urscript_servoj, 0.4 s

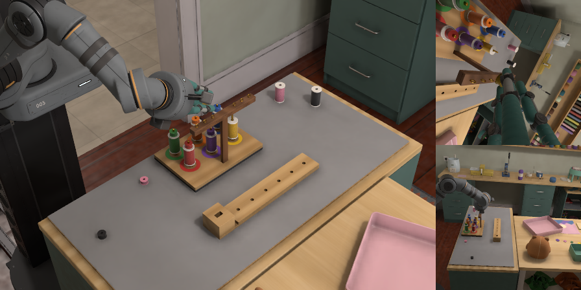R joints 49 -67 37 90 38 78 70, 491 237 242, -20 76 -61, -91 8 40, 25. Torso joints 810. Camera 1376 -485 1136, -56 48 -67, 66 75 -2
servoj([0.8503, -1.1735, 0.6486, 1.5683, 0.6588, 1.3555, 1.2133])
rq_move(205)
set_torso([0.810])

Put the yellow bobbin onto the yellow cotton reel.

servoj([0.9174, -1.4915, 0.5288, 1.8611, 1.2351, 0.8030, 1.3585])
rq_move(212)
